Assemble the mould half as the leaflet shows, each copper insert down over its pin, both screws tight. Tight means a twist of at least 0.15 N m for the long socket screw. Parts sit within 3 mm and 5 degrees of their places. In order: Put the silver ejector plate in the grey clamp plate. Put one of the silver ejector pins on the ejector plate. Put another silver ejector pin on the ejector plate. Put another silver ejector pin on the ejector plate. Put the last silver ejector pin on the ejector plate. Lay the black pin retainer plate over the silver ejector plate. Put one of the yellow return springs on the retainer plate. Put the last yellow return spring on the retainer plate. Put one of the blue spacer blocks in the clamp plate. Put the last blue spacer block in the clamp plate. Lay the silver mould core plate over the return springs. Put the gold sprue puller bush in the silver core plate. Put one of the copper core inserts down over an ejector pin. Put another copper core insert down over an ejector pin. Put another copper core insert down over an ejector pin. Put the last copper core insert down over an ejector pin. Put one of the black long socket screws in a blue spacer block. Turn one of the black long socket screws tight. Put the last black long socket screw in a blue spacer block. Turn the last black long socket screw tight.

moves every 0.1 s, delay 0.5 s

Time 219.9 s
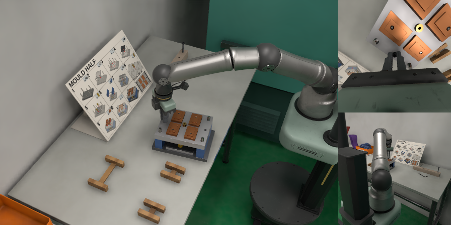C546 R493757485501600500545499411011e582684490

R500500500500481501500
R499500501500461501500
R499499501500450500500
R499500501500448500500
R500500500500448500500
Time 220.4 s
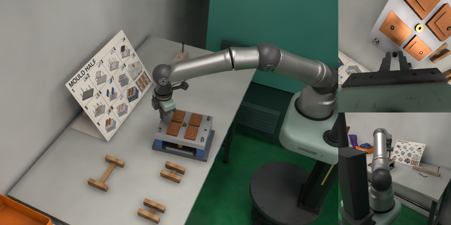C546 R493757485501600500546499411021e582684490

R500500500500448500500
R500500499500448500500
R501500500500449500500
R500500500500449499500
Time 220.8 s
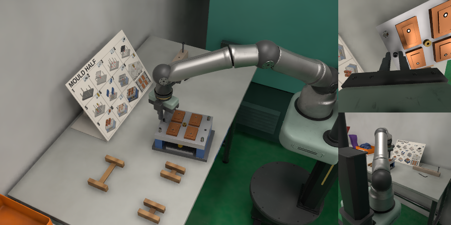C546 R493757485500600500588500452021e581683493

R500500500500448499500
R500500500500448500500
R500499500500448500500
R500500500500448500500
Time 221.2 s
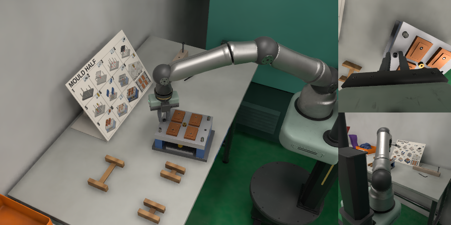C546 R493757485500600500593500538021e581681498

R500501500500448500500
R500500500500448500500
R500500500500449500500
R500500500500449500500
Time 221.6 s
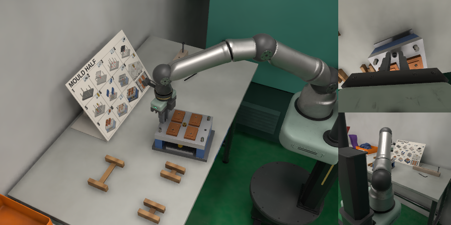C546 R493757485500600500538500593021e580681502

R500500500500448500500
R500501500500448499500
R500500500500448499500
R500499500500448500500
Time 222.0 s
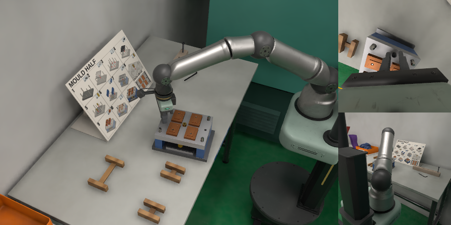C546 R493757485500600500460500592021e579681507

R500500500500448501500
R500501500500448500500
R500500500500448500500
R500500500500449500500
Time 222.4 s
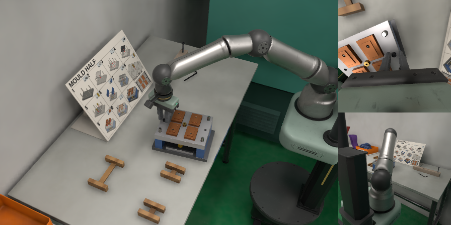C546 R493757485501600500407501536021e578683511

R500500500500449500500
R500500500500448500500
R500500500500449500500
R500500500500466500500
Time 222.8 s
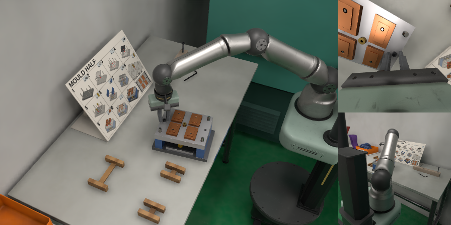C546 R493757485500600500406501467021e577684514

R500500500500487500500
hold
R500500500500500500479
hold
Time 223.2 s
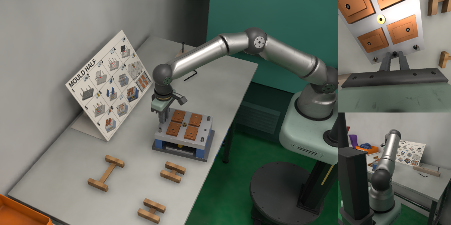C546 R493757485500600500457500410021e576685517

hold
hold
R500500501500502500500
R500500501500518500500
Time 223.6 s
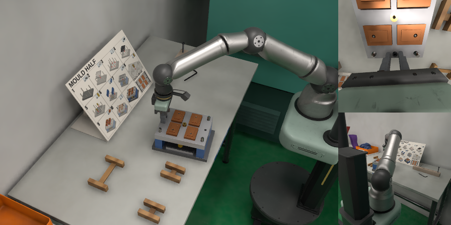C546 R493757485500600500477500403021e576686519

R500500501500539500500
R500500501500550500500
R500500500500552500500
R500500500500552500500
